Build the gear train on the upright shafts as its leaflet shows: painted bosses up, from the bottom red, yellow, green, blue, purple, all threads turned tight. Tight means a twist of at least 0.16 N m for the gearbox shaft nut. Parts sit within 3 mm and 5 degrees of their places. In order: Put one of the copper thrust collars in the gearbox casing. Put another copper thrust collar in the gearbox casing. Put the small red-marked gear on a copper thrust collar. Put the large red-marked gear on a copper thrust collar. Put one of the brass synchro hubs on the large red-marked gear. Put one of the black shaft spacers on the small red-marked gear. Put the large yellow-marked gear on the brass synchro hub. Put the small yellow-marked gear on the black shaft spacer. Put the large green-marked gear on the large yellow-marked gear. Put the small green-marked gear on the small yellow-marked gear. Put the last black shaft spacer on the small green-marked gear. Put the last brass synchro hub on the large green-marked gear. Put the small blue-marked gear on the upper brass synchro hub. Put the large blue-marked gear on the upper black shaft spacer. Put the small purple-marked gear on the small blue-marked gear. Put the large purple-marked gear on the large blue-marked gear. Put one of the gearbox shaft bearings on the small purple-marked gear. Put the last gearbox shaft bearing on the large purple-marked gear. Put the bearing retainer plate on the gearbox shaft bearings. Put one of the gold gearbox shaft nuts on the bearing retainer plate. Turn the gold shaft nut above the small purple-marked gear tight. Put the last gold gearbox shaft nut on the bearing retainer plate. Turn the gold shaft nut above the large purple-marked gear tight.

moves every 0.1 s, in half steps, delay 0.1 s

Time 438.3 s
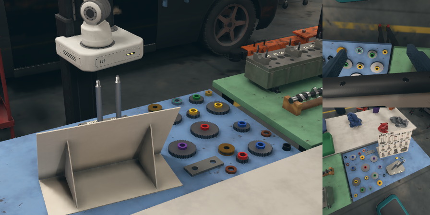C528 R518630725500600500579500561110e433546751

hold
B503500496
B510500487
B519499473
B528499457
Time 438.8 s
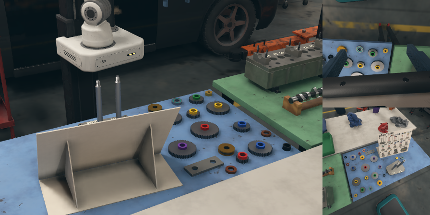C528 R519630721500600500580500560110e434546749

R501502496 B535499443
R499500498 B541498429
B545497419
R499500496 B547497412
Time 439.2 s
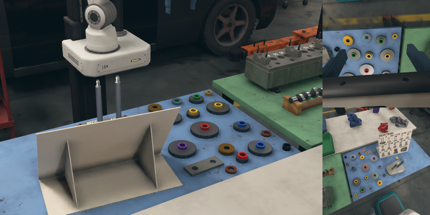C528 R523630695500600500586500551110e440546735

B548495407
B546494408
B541494414
B534493425
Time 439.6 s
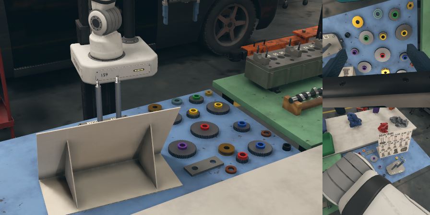C528 R520631659500600501595500533110e447546714

B528490449
B519488471
R502498506 B509487490
R503498508
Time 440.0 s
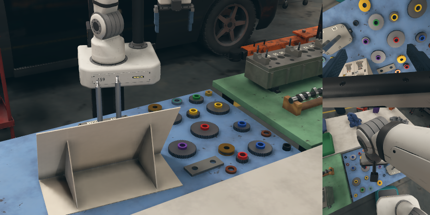C528 R514631638500600501598500518110e450546701

hold
hold
hold
hold
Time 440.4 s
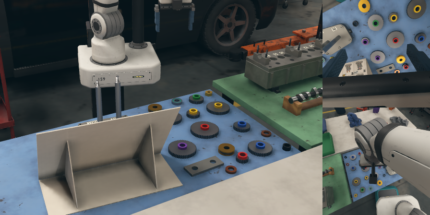C528 R514630640500600500598500519110e450545702

hold
hold
R513512494503502501500 B500500500
R526526489504506501500
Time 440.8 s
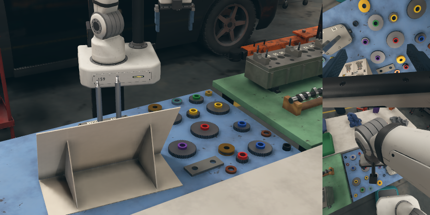C528 R514631640500600501598500519110e450546702

R545542484509512501500
R560558473518520502460
R575572467526530502460
R582576469529538498460
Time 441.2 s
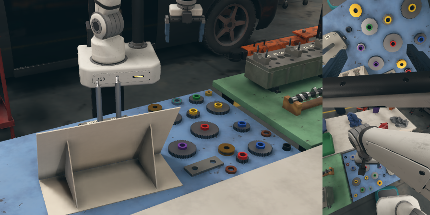C528 R525641636499599511600500507108e461548692

R584578468532542495460
R586578466533544493460
R589578465531544491467
R591576464530544489500
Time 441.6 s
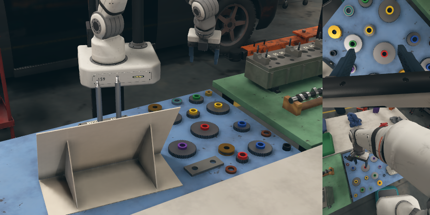C528 R544658628508594534597500475072e480558670

R591574464527542486500
R591574462523538486500
R591574462520534485500
R592576460518534485500
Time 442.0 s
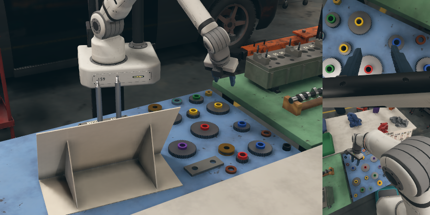C528 R564675621528584546585501448053e493574653

R591576458516532484500
R590576460514528485500
R587578463512526485500
R584580467510524486500
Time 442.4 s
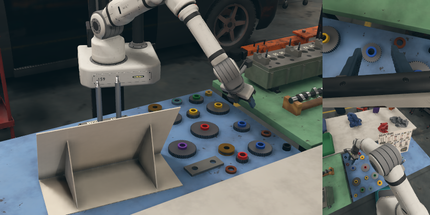C528 R584692612546575548572501431053e503593642

R572570475509518488500
R554558485505514490500
R537544496504510492500
R523530500502506495500
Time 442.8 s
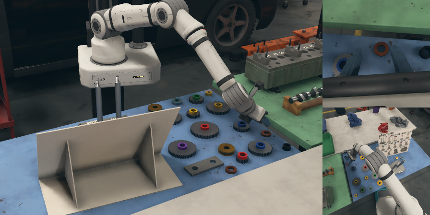C528 R598707608557568546563501422053e511613636

R513514500
R504504501499502498500
hold
hold
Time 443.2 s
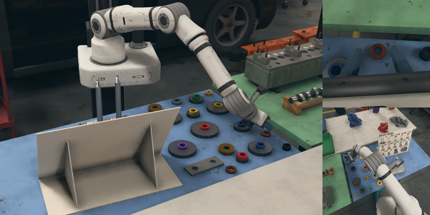C528 R600710608559567546561500421053e512617636

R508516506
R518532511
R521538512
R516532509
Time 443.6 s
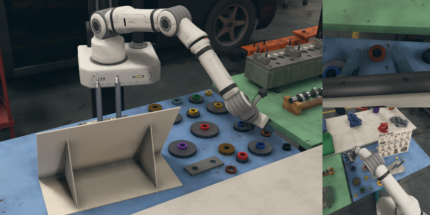C528 R603715610559567546561500421053e514620636

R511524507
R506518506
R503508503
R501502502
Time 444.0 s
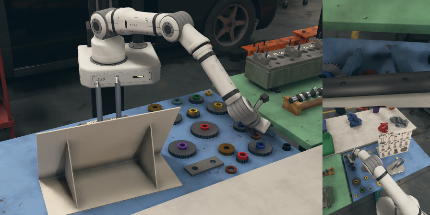C528 R605720611559567546561500421053e516625636

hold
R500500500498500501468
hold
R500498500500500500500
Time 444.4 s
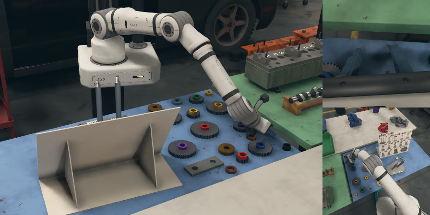C528 R605720611559567545561500421052e516625637

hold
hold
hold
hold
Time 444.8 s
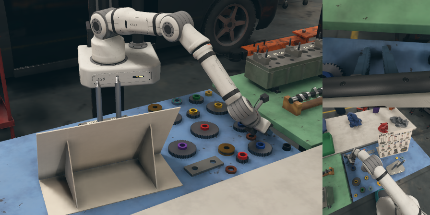C528 R605720611559567545561500421021e516625637

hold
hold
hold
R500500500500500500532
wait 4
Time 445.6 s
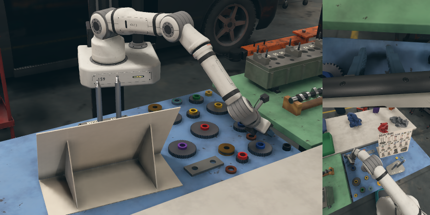C528 R605720611559567545561500421040e516625637

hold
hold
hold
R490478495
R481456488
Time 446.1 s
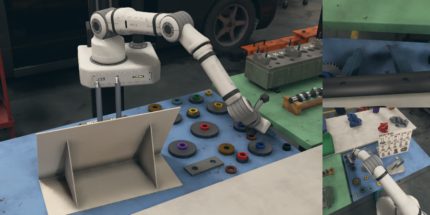C528 R605720611559567545561500421053e516625637

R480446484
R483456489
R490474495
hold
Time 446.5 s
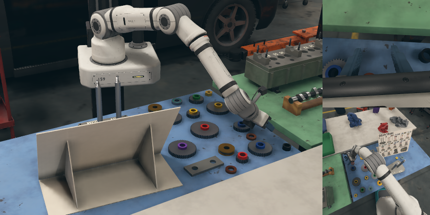C528 R601710608559567545561500421053e513617636

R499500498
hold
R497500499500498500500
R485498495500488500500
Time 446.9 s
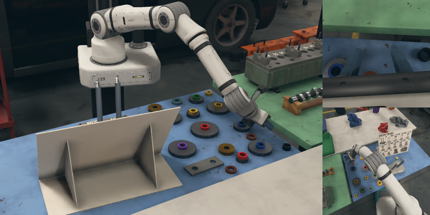C528 R601709608559567545561500421053e512617636

R470500487500476500494
R454500478500462500500
R447500476500454500500
R450500479500460500500
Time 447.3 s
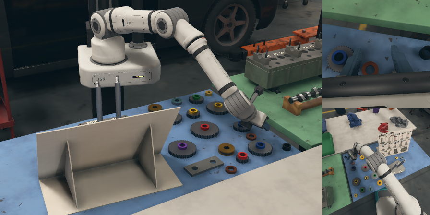C528 R595709605550567555574499433050e511623632

R463500485501474502500
R480500492501488502500
R492500496500496500500
hold
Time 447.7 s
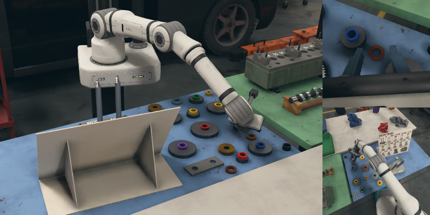C528 R587709601537567564586500450047e510633629

hold
R504506505
R505514509502500499500
R505516509
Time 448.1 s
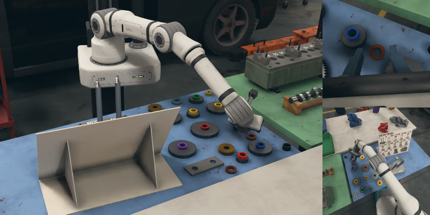C528 R586709601537567564587500450047e510633629

R505516507
R505516507
R505516507
R505516507
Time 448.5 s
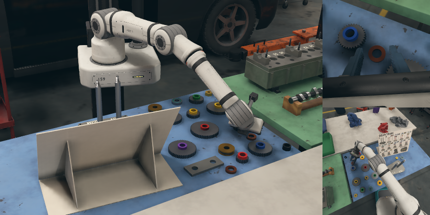C528 R588713603537567565587500450047e510635629

R503516508
R503516508
R505516507
R505516507
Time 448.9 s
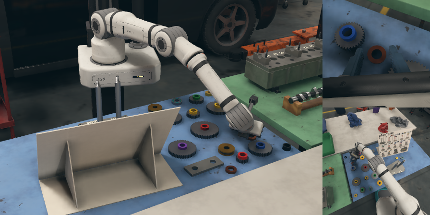C528 R588717605537567565587500450047e511637630

R505514507
hold
hold
R500498500500500500474
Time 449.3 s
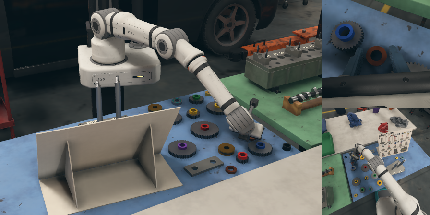C528 R589720606537567565587500450047e512639630

hold
hold
hold
hold
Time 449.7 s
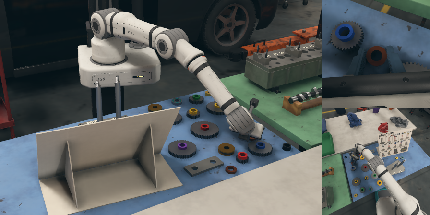C528 R589720606537567565587500450037e512639630

hold
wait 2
R497482499
R489460498500498500500
R466438499500492500500
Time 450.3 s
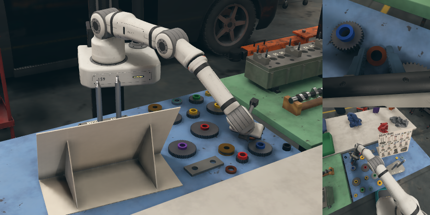C528 R589719606537567565587500450036e512638630

R441424501500488500500
R418418501500486500500
R401420501500482500500
R392426500501480502500
